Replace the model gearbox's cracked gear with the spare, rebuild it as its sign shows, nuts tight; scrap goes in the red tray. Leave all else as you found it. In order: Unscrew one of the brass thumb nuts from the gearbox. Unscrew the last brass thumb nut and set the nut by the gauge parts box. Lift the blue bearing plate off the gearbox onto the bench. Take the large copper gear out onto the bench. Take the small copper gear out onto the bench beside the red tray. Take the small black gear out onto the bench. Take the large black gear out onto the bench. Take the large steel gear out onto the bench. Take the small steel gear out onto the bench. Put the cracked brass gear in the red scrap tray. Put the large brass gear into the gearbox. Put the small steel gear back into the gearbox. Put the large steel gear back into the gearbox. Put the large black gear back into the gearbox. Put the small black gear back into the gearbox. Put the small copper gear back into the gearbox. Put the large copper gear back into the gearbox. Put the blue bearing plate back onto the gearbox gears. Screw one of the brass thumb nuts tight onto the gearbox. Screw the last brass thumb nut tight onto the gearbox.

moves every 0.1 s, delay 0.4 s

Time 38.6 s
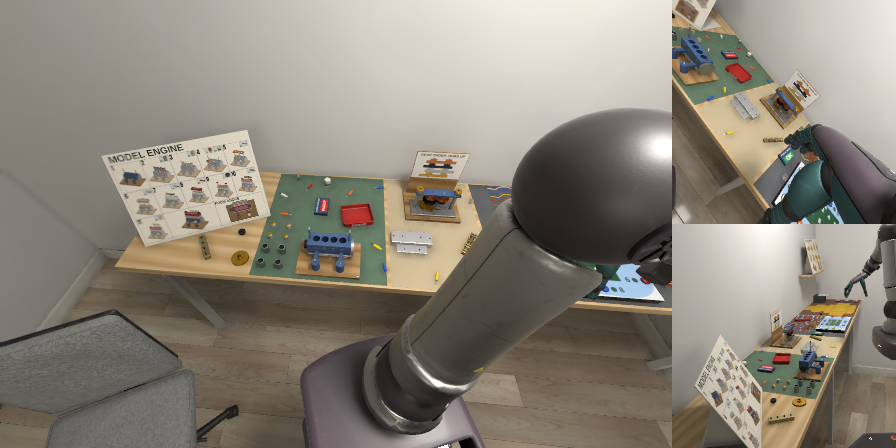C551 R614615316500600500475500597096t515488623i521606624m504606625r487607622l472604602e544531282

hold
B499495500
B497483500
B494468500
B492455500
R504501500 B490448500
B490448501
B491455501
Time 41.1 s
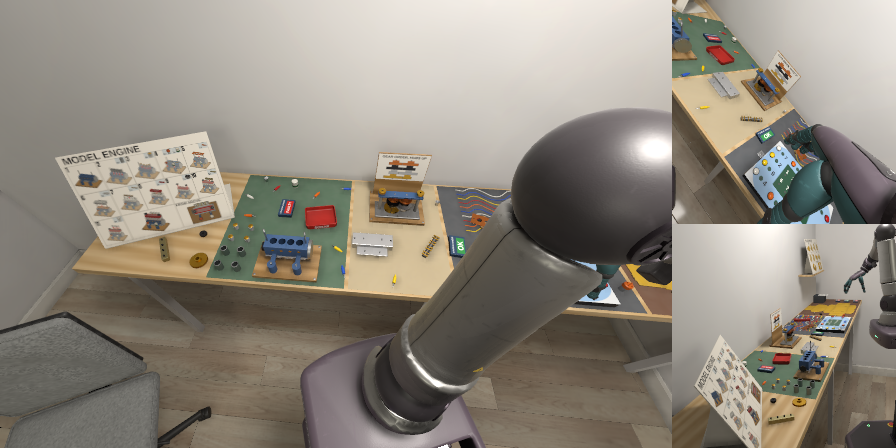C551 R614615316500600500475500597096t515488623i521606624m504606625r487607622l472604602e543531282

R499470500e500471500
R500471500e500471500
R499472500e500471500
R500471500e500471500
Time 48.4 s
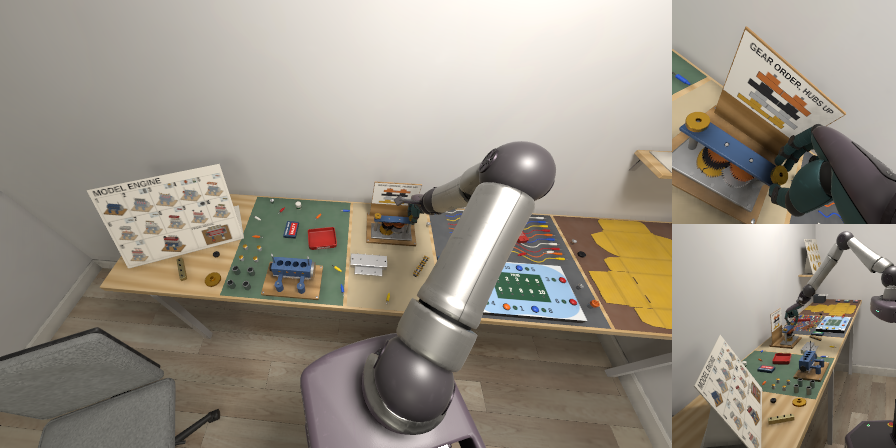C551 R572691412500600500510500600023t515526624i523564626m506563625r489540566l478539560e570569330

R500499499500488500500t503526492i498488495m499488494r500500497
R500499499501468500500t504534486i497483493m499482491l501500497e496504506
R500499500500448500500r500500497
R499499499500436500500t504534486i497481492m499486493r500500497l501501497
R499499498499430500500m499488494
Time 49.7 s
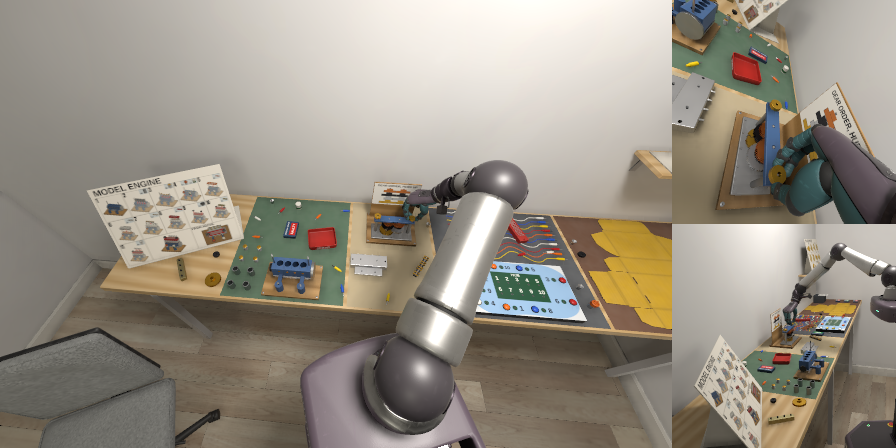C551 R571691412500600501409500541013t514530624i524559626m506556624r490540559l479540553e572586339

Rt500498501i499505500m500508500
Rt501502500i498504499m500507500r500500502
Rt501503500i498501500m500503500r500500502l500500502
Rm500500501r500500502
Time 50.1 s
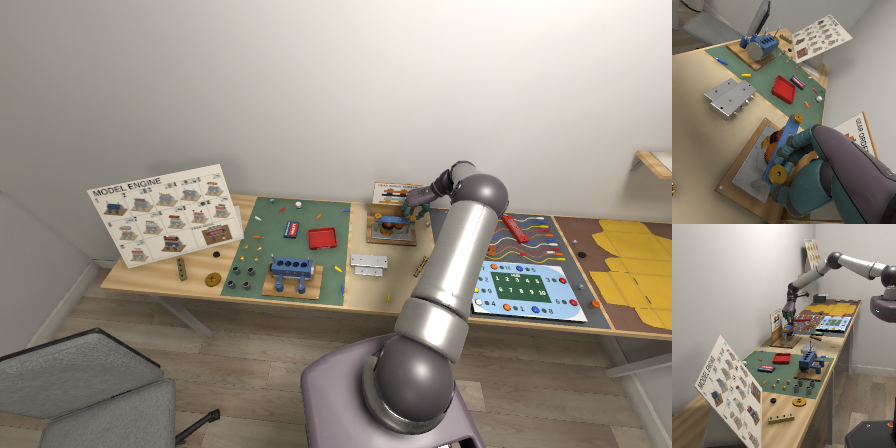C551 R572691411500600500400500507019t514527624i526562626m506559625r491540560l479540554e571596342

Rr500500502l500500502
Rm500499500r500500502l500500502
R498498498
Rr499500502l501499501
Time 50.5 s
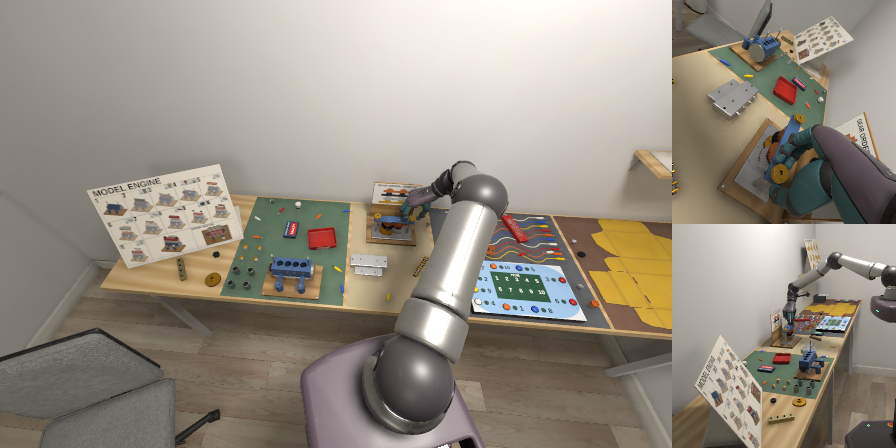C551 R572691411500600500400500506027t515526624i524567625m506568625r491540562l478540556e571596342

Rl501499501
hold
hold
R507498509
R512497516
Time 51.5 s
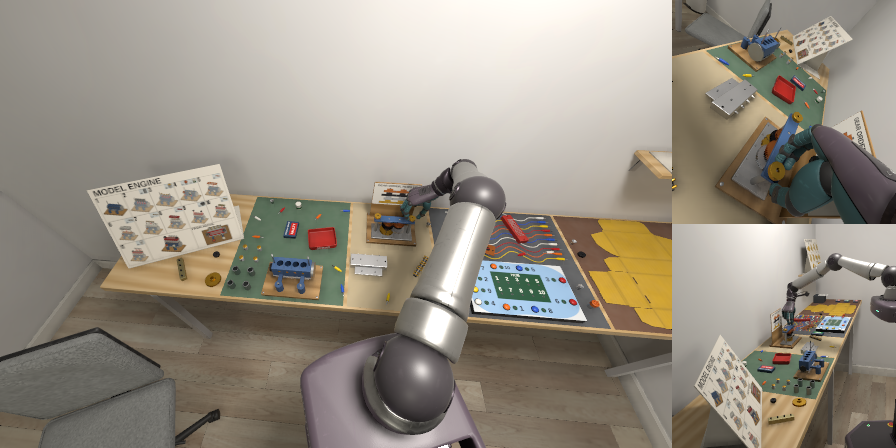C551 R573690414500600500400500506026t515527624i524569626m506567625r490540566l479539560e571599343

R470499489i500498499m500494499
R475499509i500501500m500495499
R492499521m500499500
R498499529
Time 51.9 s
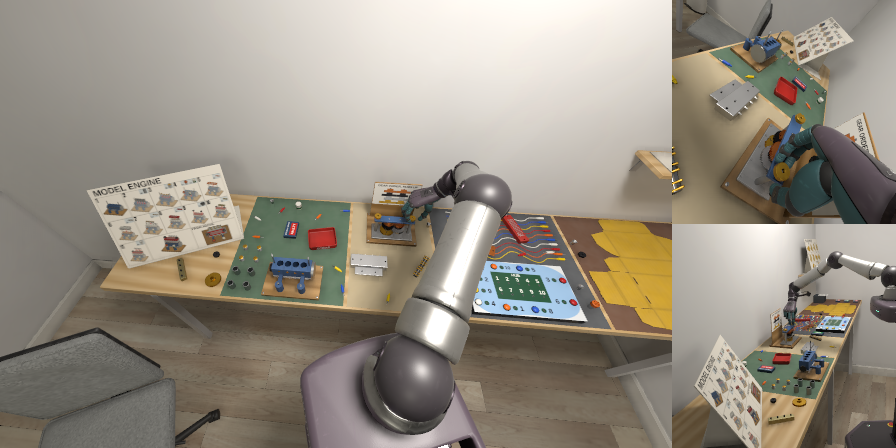C551 R574690409500600500400500506027t515527624i524567626m506571626r490540566l479539560e573594341

R495499532t496501500
R509499527t490502500
R525500516t489509499
R525500494t495509498
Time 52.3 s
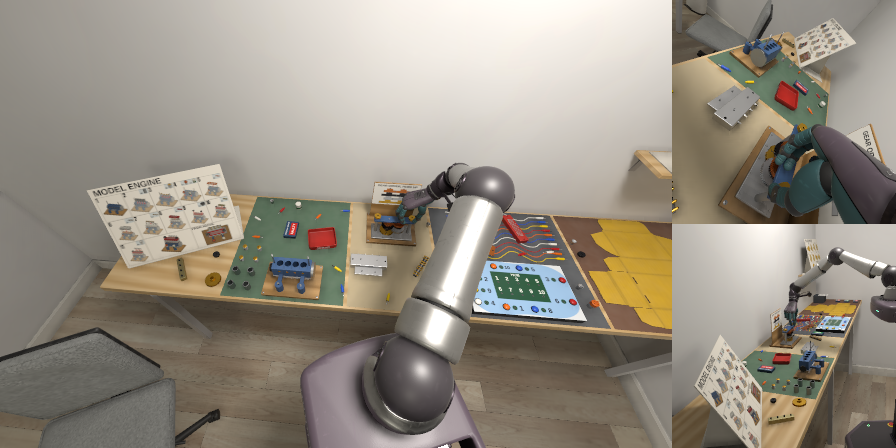C551 R568690409500600500400500506024t519527624i523566625m506566625r490540566l479539560e570591341

R512498475t500502499e507477491
R504497462t502500500
R502499457i501497500
R487499470
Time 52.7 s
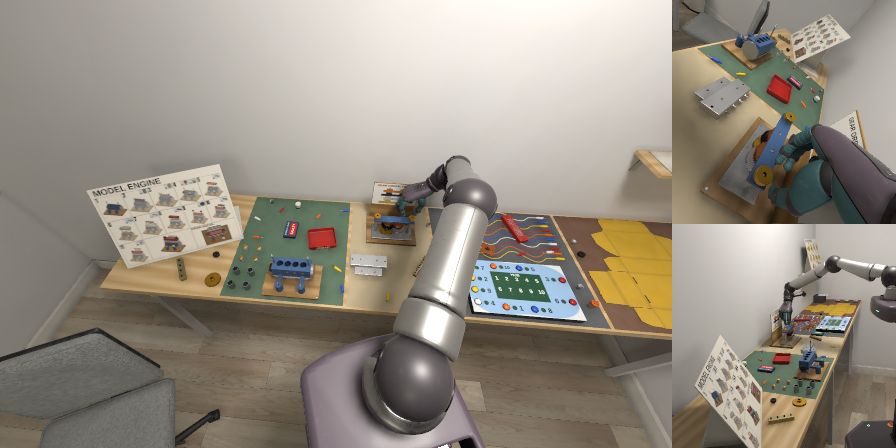C551 R570690417500600499400500506025t514526625i523566625m506566625r490540566l479539560e569602344

R470500488
R475499509t501499500m500495498
R492499521m500499500
R499499529
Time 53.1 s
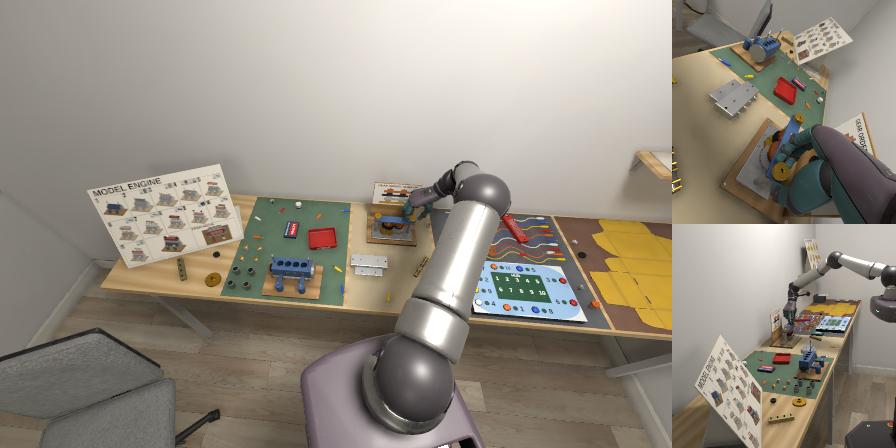C551 R574690409500600500400500506026t514528624i524568626m506571627r490540566l479539560e572594341

R495499532t496500500
R509499527t490502500
R525500515t488509499
R525500493t495509499
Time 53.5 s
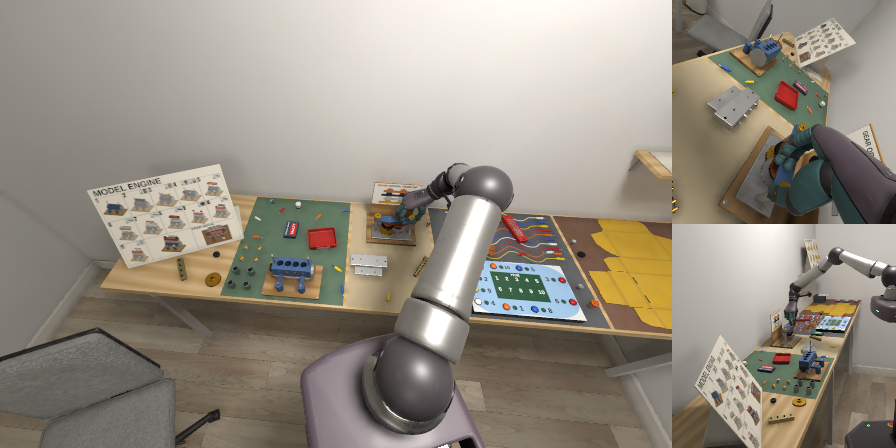C551 R568690409500600500400500506024t519527624i524566626m506566625r490540566l479539560e570591342

R512499475t500502500
R503498463t503500500
R502499458
R486499471
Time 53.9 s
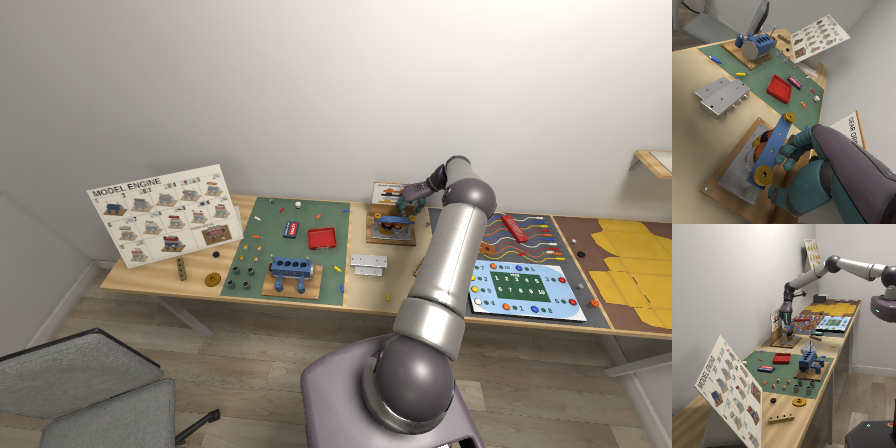C551 R570690417500600499400500506025t514526625i524566626m506566626r490540566l479539560e569602345

R470499488m500495498
R475499509t500499500m500495498
R492499521m500499500
R498500529
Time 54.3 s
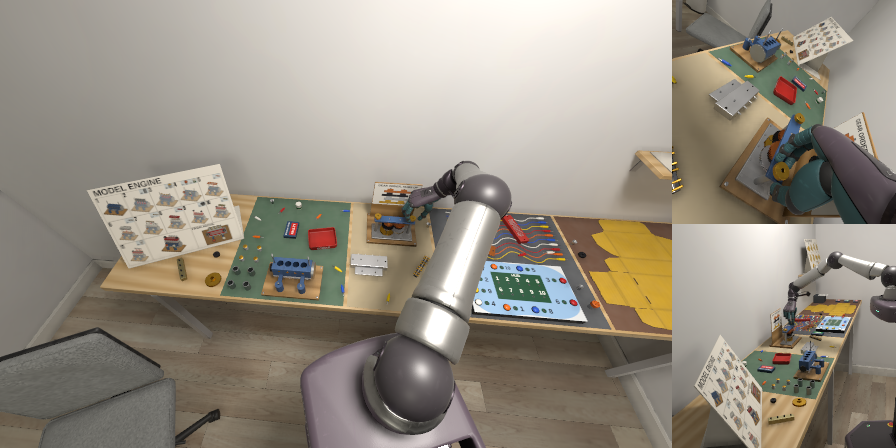C551 R574690409500600500400500507026t515528625i524567626m506571627r490540566l479539560e573594341

R496499532m500501500
R509499527t490501500
R525499516t488509498
R524500494t494509498
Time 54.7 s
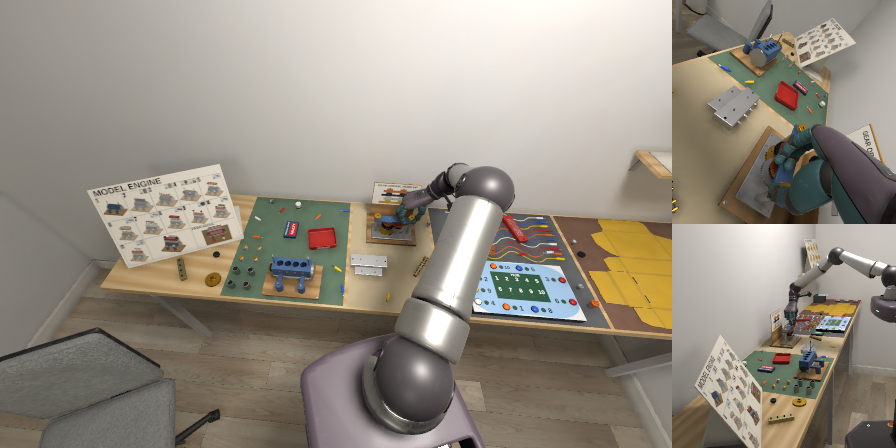C551 R568690409500600500400500506024t519527625i524566626m506566625r490540566l479539560e570591341

R511499475t500502499e506477491
R503498462t503500500e507459486
R502499458
R487499471
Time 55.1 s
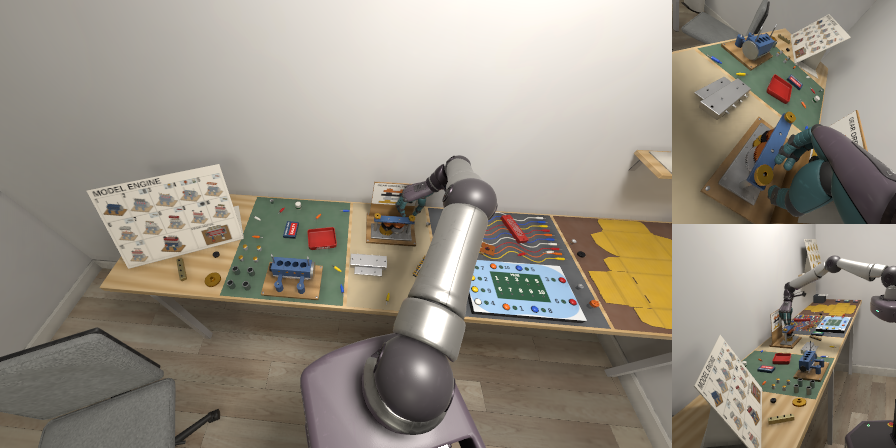C551 R570690417500600499400500506026t514526625i524566626m506567625r490540566l479539560e569602344

R469499489m500495499
R473499512m500495499
R490499524m500499500
R509500519
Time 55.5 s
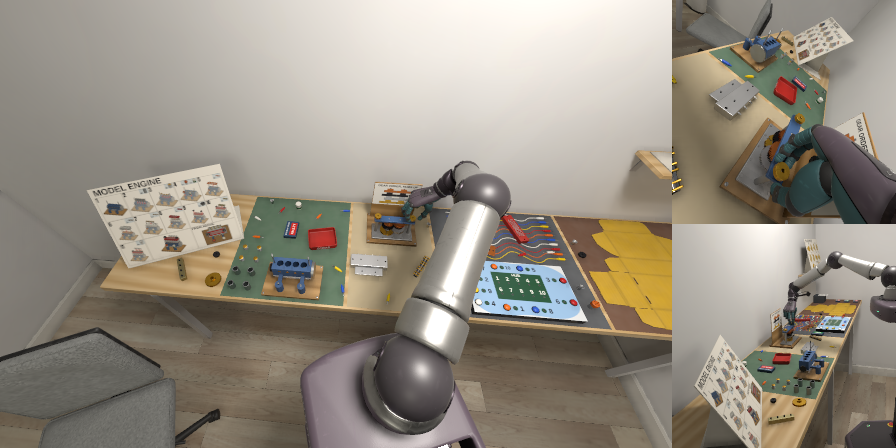C551 R574690409500600500400500506026t514528624i524567626m506571626r490540566l479539560e572594341

R515500509t494500500
R512499503t488500500
Rt488502500
Rt492503500
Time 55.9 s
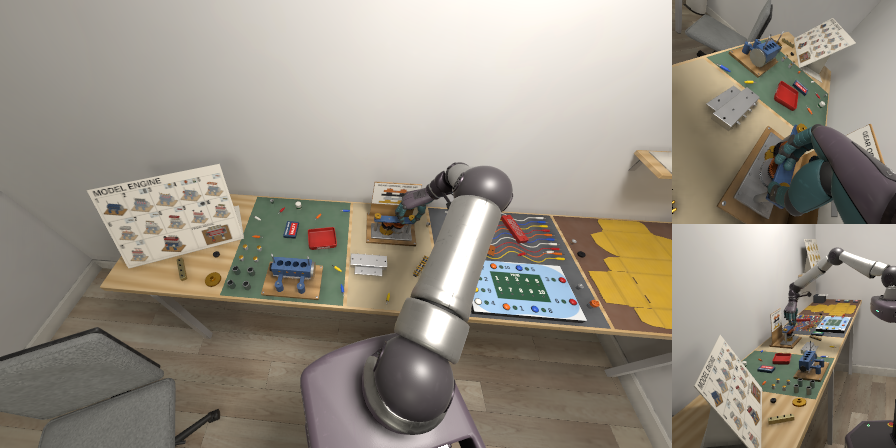C551 R567690409500600499400500506024t521527624i524566626m506566625r490540566l479539560e570591342

Rt496502500
Rt499502500
Rt501501499
Rt502501499
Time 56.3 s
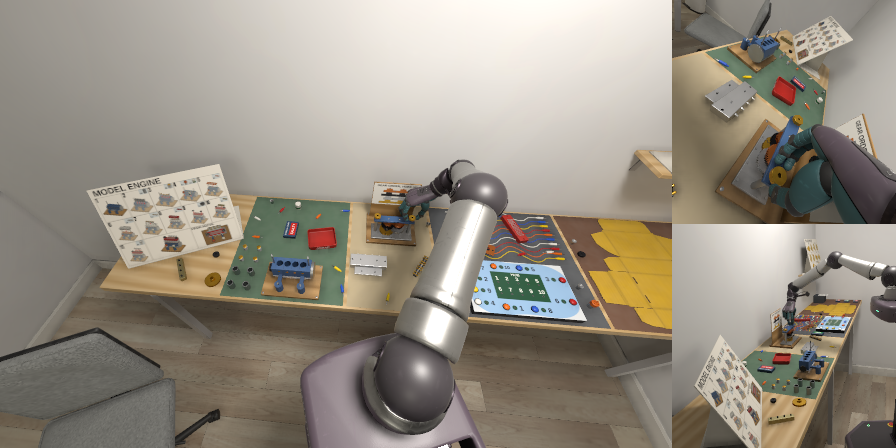C551 R571690412500600500400500507025t514526624i524566626m506566625r490540566l479539560e570595342

Rt503501500
R500499498t503501500
Rt503501500
Rt503501500
hold
Rt502500500
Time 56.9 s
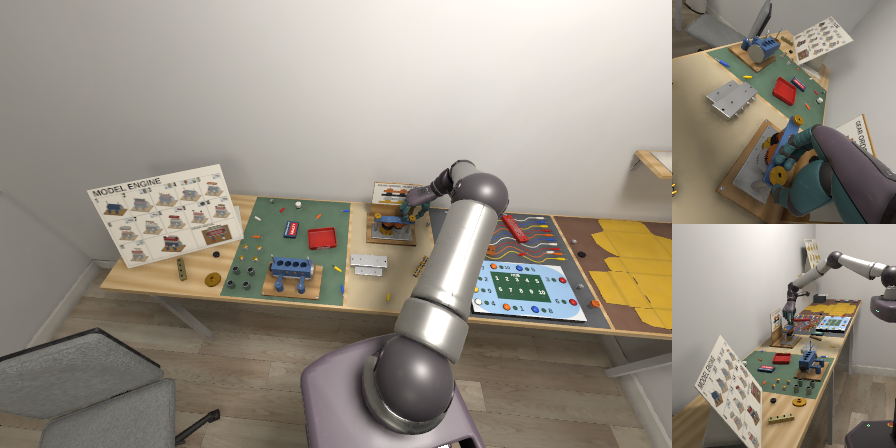C551 R571690411500600500400500506024t512528624i524566626m506566625r490540566l479539560e570595342

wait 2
R507499509
R513498516
R509499507
R501499490t499500500
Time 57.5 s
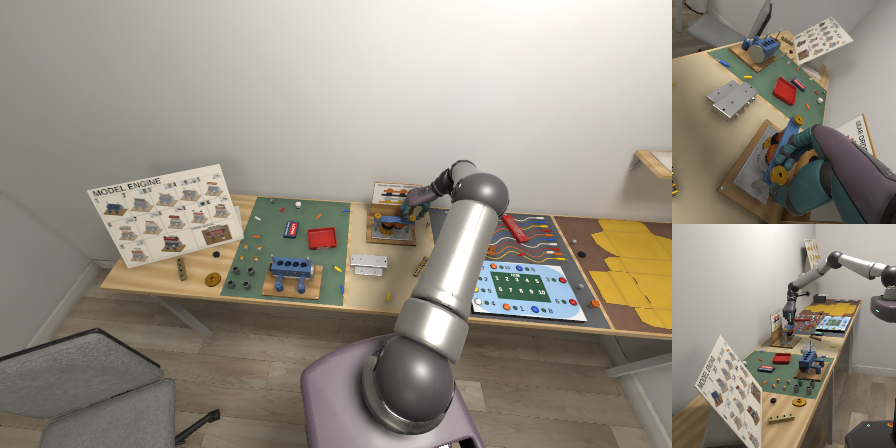C551 R571690411500600500400500506024t515527624i524566626m506566625r490540566l479539560e571595342

R502499471
R504498462i499494498
R488498473i499494498
R470499489i499498499
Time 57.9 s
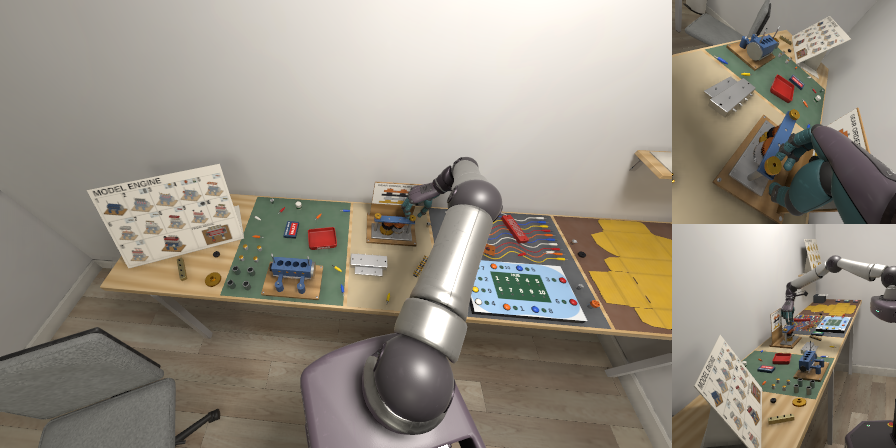C551 R574690414500600500400500506026t516527624i525571626m506566625r490540566l479539560e571601343

R475499509i500501501m500494498
R492499521m500499500
R498499529
R495499532
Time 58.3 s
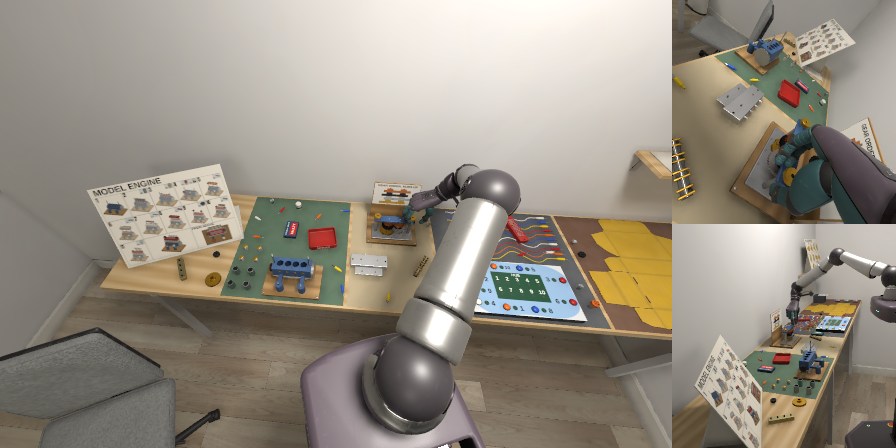C551 R572690406500600500400500506024t515527624i524564624m506568626r490540566l479539560e573591340

R509499527t491501500
R525500515t489508499
R525500493t495508499
R511498475t500502500e507477491
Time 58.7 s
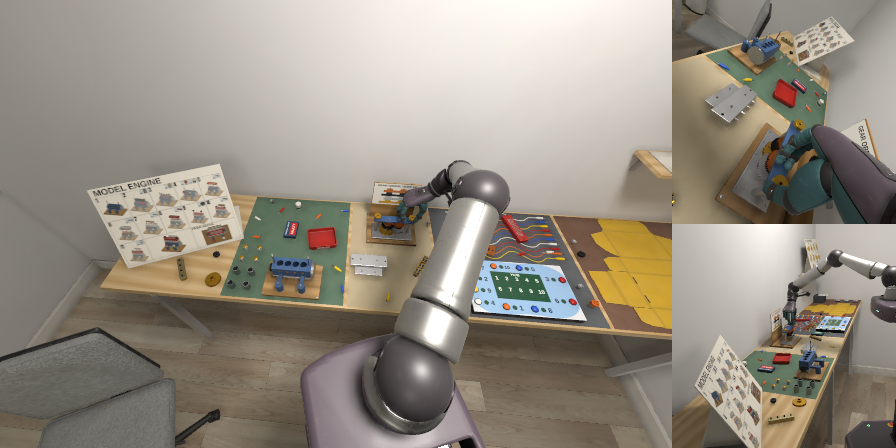C551 R569690412500600499400500507028t524523625i524566626m506566625r490540566l479539560e570593343

R503497463t502500500
R502499458t503499500
R487499471i500495499
R470500488m501495498
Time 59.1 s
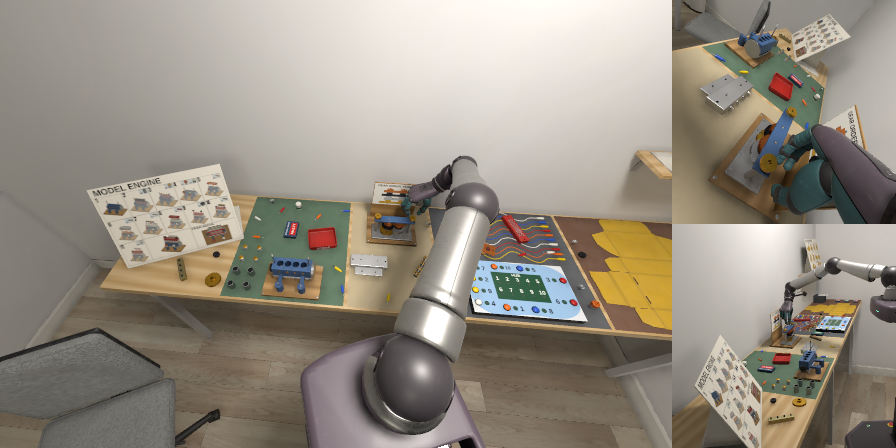C551 R574690415500600500400500506024t512528624i523568626m506566626r490540566l479539560e571603344

R476499509i500500499m500495498
R492499521i500501500m500499500
R499499529
R495499532t496500500
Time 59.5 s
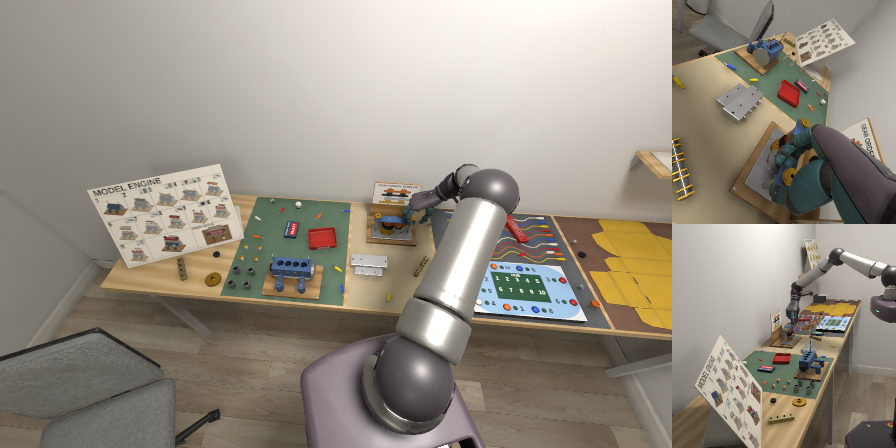C551 R572689406500600500400500507025t515527625i524566626m506568626r490540566l479539560e572591340

R509499527t491501500
R525500515t489508498
R525500493t496507498
R511499475t500502500
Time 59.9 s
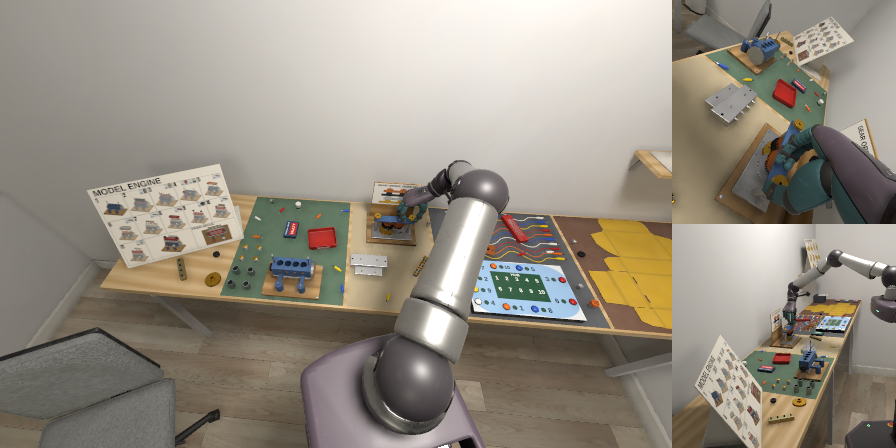C551 R569689412500600499400500507028t524523625i524567625m506566626r490540566l479539560e569593343

R503498462t502500501
R502499458t502499500i500496499
R487499471i500494499
R469500489i500498500m500494498
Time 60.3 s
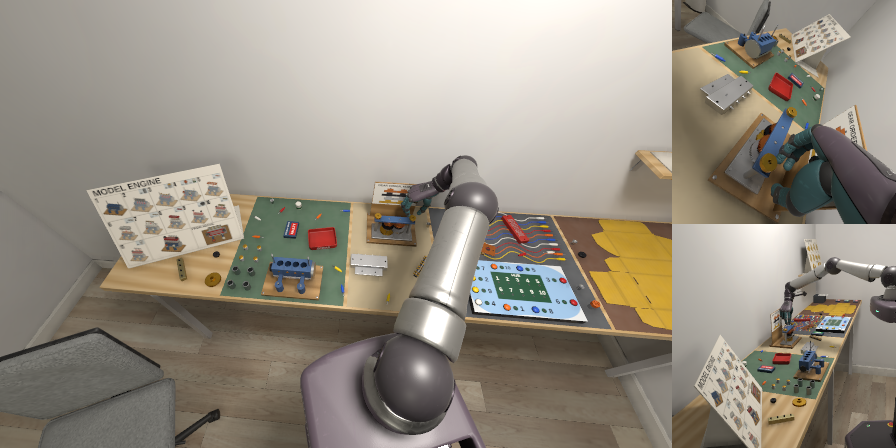C551 R574690415500600500400500506025t513528624i524568626m506566626r490540566l479539560e570603344

R475499509m500494498
R492499521m500499499
R498499529
R495499532m500501500
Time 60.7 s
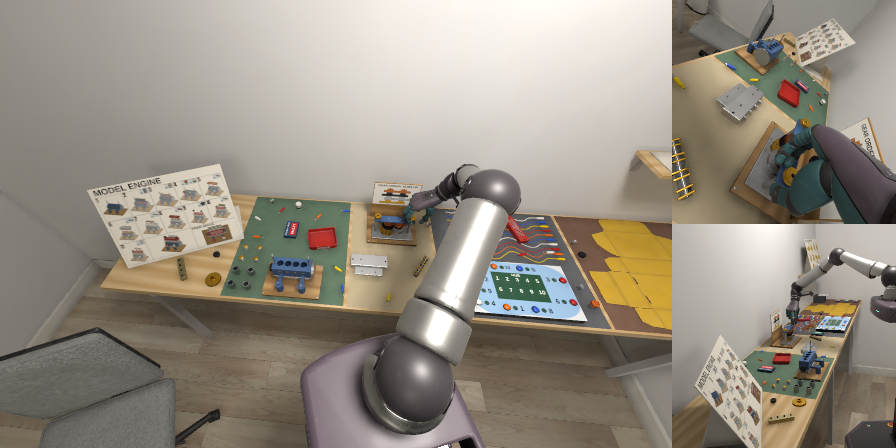C551 R572690406500600500400500507025t515527624i524566625m506568626r490540566l479539560e573591340

R508499527t491502500
R525500515t491509499
R525500493
R512498475t501502500e506476490
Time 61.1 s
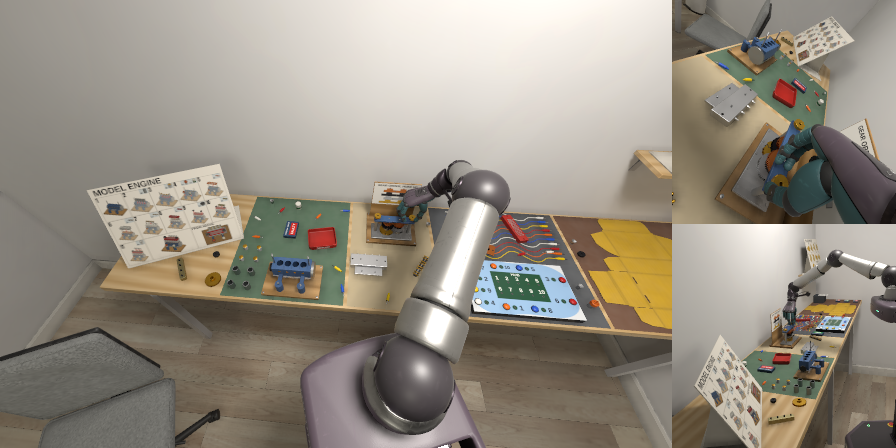C551 R569689412500600499400500507029t523522625i524566626m506566625r490540566l479539560e570593342

R503497462t502500500
R502499457t502499500i500496499
R487499470
R469500489
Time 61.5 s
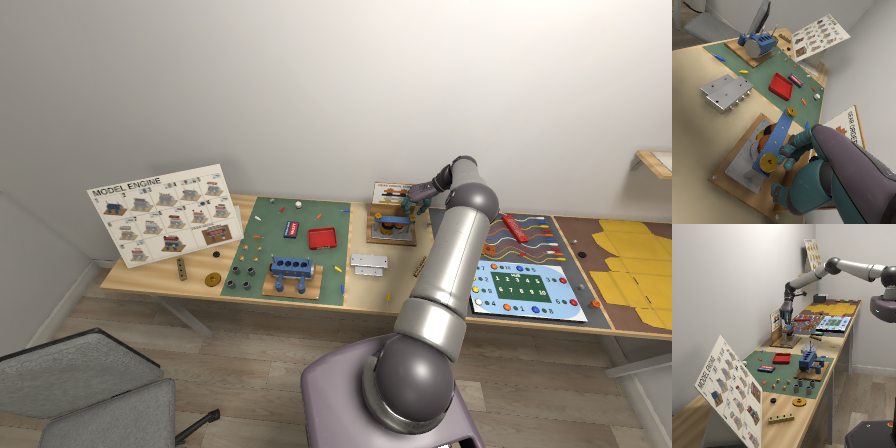C551 R574690416500600500400500506024t513528624i524568626m506566625r490540566l479539560e571603344

R472499513m500495499
R490500525m500499500
R509500519
R515500509t494501500
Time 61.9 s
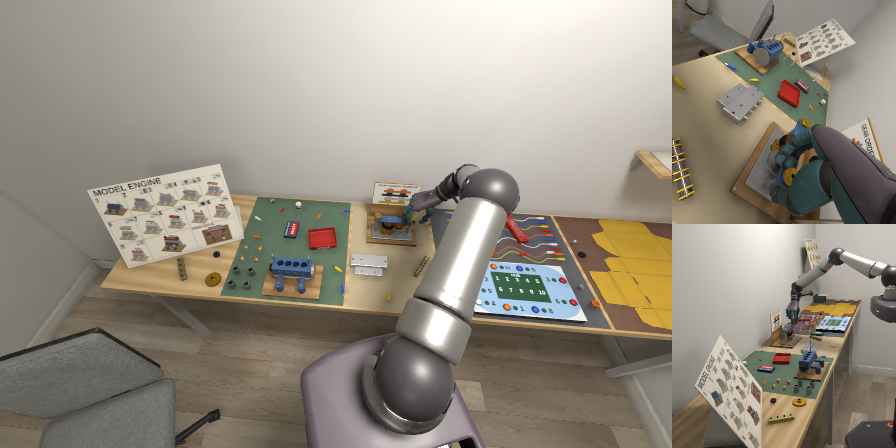C551 R572689405500600500400500507025t515527624i524566625m506568625r490540566l479539560e572591340

R511499502t489501500
Rt490503499
hold
Rt500501500
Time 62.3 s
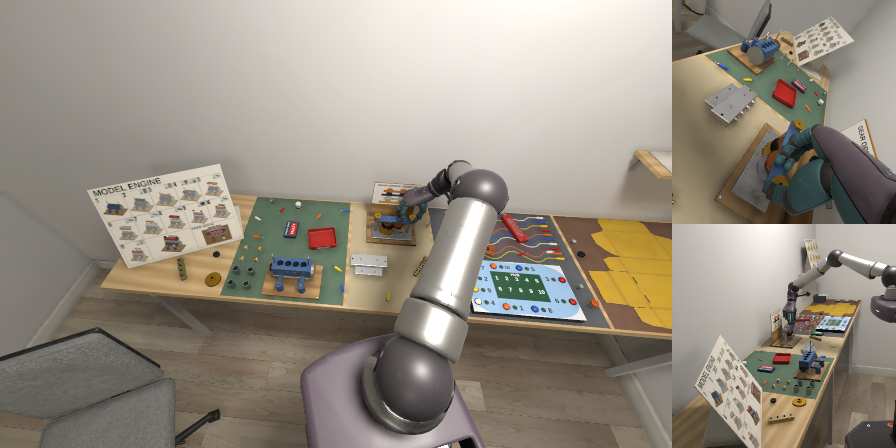C551 R569690411500600499400500507026t523525625i524566625m506566625r490540566l479539560e569593343

R500499498t502501500
Rt503501500
R504499504t503501500
R512499514
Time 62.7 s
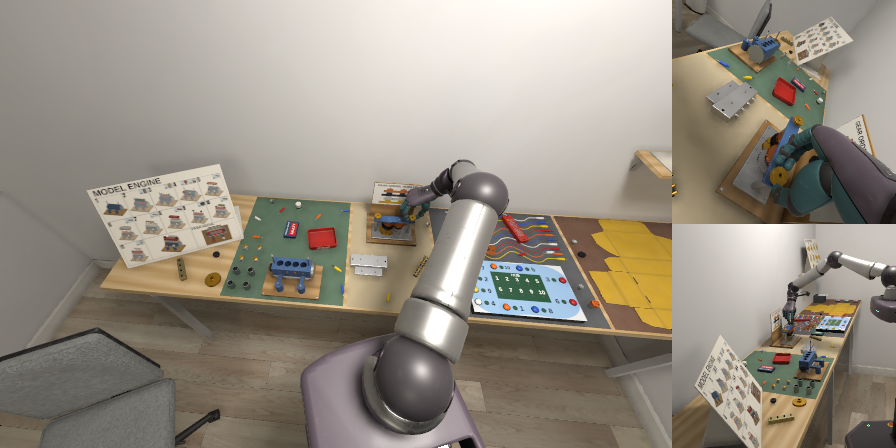C551 R571690411500600500400500506024t512527624i524566625m506566625r490540566l479539560e570595342

R512499512t501500500
R504499498i500499500
R501499480
R505499465i499494499
R497499466i499493498
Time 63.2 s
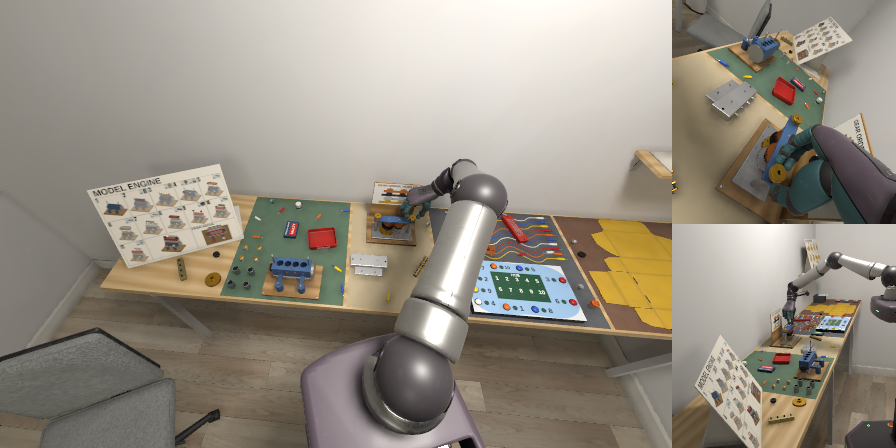C551 R573689413500600500400500506024t515528624i524567626m506566625r490540566l479539560e571597343

R476499480
R470499499i501500500m500493498
R484499516i500502501
R497499526i500502501m500499500
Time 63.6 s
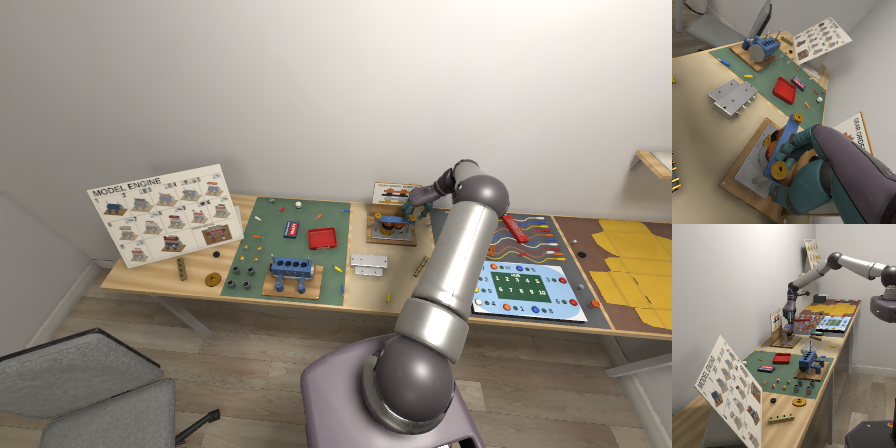C551 R574689410500600500400500506027t515528624i524569626m506569626r490540566l479539560e572595341

R496499531m500501500
R501499530t493500500
R518500521t491506499
R528500503t496508499
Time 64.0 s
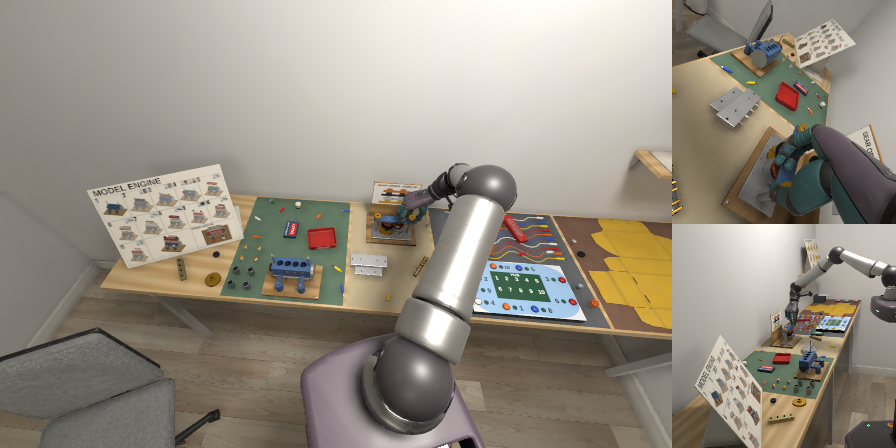C551 R568689408500600500400500506023t516527624i524565625m506566625r490540566l479539560e570589341

R519499483t500503500
R504498470t502500500
R498499462e505459486
R498499471i500495499
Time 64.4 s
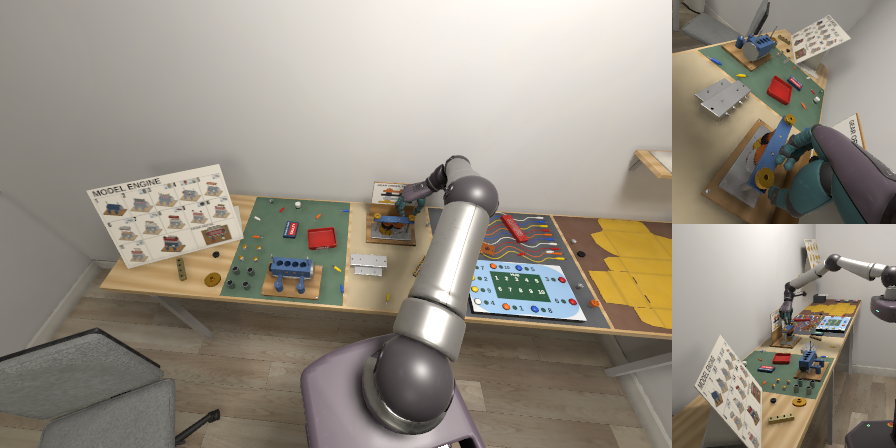C551 R569689417500600499400500506026t514525625i523566626m506567625r490540566l479539560e569600344

R495500494i500496499
R492501510i500499499m500495499
R492501514m500495499
Rt500505500i500496500m500500499
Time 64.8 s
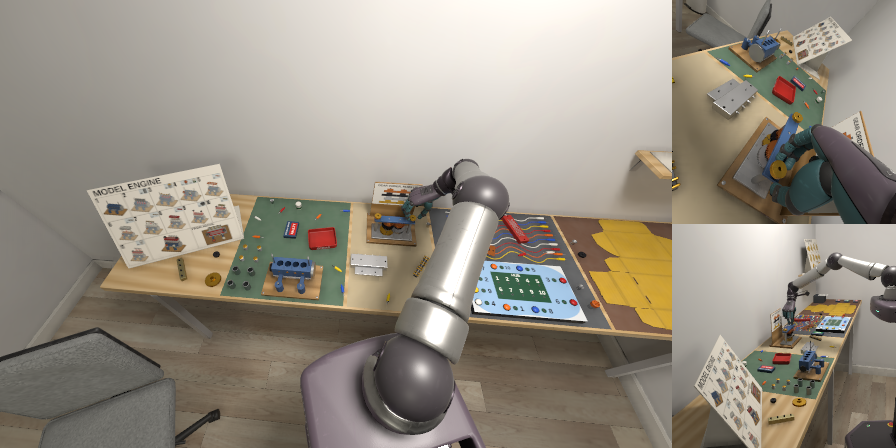C551 R573689410500600500400500506026t515528624i524569626m506568625r490540566l479539560e572595341

R498499501500501500500i500497501m500503500
Ri500497501
Rt500499500i500495500
Ri500494500
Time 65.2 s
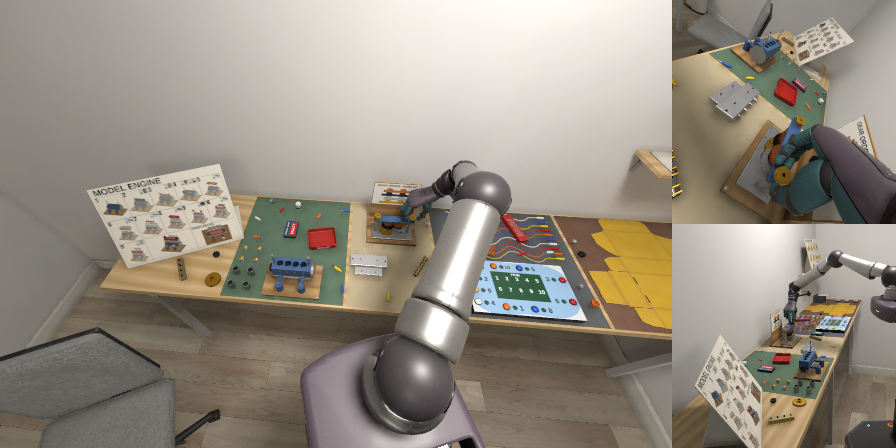C551 R572690410500600500400500506024t515527624i524565625m506566625r490540566l479539560e571594342

Rt501507499i500497499m500498500
R499498499t502515496i499497498m500496499r500500497l500500498
R500496499i499497498m500496499l501500497
R499494499i499495498m500497499r500500497
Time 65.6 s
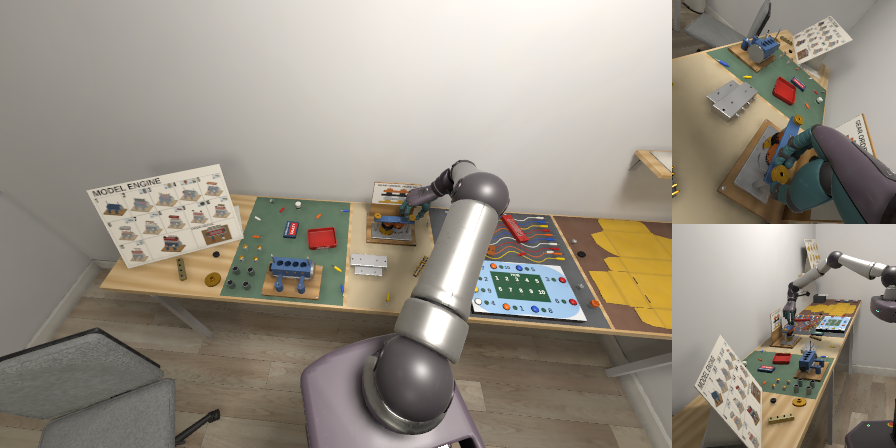C551 R571690411500600500400500507021t515529625i524562626m506569625r490540566l479539560e570595342

R498492499500499500500t501513496i498492498m500497499r500500497l501501497
R498490499t501515495i498490497m500496498r500500497
R498489499t502516495m500495498r500500497l500500498
R499490499t502514496m500496499r500501497l500500498
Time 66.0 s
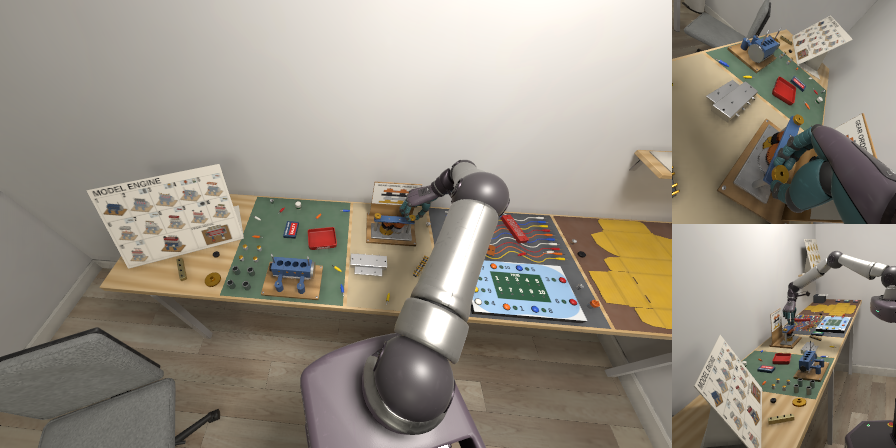C551 R572690411500600500400500507017t515532624i524562626m506566624r490540564l479539558e570595342

Rl500500498
Rt503514496r500501498l500501498
hold
hold
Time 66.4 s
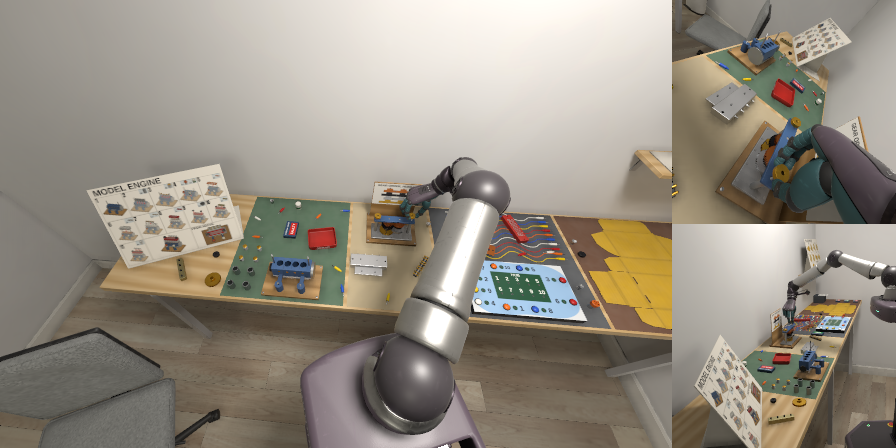C551 R571687411500600500400500506016t514533624i524562626m506566624r490539560l479540555e570593342

R508499499500507500500m500495498r500501499l500501499
R516499499500515500500
R524499498501521500500
R527498498501524500500r500501499l500501499
